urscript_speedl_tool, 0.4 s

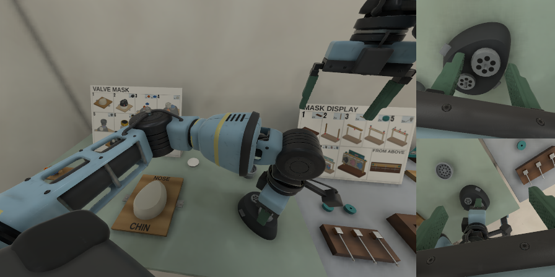R 280 129 286, 0 100 0, 89 -1 -45, 110. L 159 378 183, -1 100 0, -68 -1 -73, 56. Base. Camera 444, 0 60 80, 100 0 0

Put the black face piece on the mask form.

speedl(in_tool([0.000, 0.000, 0.000, 0.00, 0.00, 0.00]), a=5) # right
rq_move(0) # right
speedl(in_tool([0.000, -0.001, 0.017, 0.00, 0.00, 0.00]), a=5) # left
rq_move(125) # left
set_base([0.000, 0.000, 0.000])
